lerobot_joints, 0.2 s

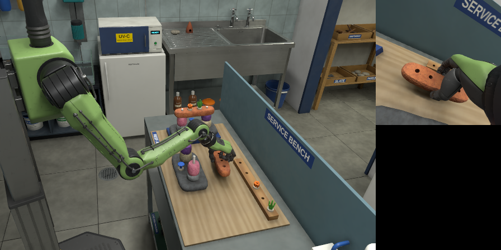R joints 21 10 87 -69 26, 620 -242 940, 10 11 -99, 91 -40 5, 48, tips 15 15 125, 23 77 125, 6 78 125, -10 42 56. Torso joints 821. Base. Camera -60 -1029 1767, 46 71 -54, 85 -52 4
{"j1.pos": 21.4, "j2.pos": 9.6, "j3.pos": 87.1, "j4.pos": -69.0, "j5.pos": 26.0, "grip.pos": 50, "thumb_x.pos": 15.1, "thumb_y.pos": 14.6, "thumb_z.pos": 124.5, "index_x.pos": 23.1, "index_y.pos": 77.3, "index_z.pos": 125.4, "middle_x.pos": 5.8, "middle_y.pos": 78.1, "middle_z.pos": 125.3, "ring_x.pos": -10.2, "ring_y.pos": 42.2, "ring_z.pos": 56.0, "t1.pos": 820.8, "forward.pos": 0.0, "left.pos": 0.0, "turn_left.pos": 0.0}

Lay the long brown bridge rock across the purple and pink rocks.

{"j1.pos": 19.2, "j2.pos": 9.5, "j3.pos": 100.1, "j4.pos": -79.8, "j5.pos": 26.3, "grip.pos": 35, "thumb_x.pos": 18.0, "thumb_y.pos": 50.4, "thumb_z.pos": 114.9, "index_x.pos": 21.7, "index_y.pos": 58.3, "index_z.pos": 121.4, "middle_x.pos": 5.4, "middle_y.pos": 59.3, "middle_z.pos": 119.5, "ring_x.pos": -10.1, "ring_y.pos": 42.3, "ring_z.pos": 55.9, "t1.pos": 820.9, "forward.pos": 0.0, "left.pos": 0.0, "turn_left.pos": 0.0}
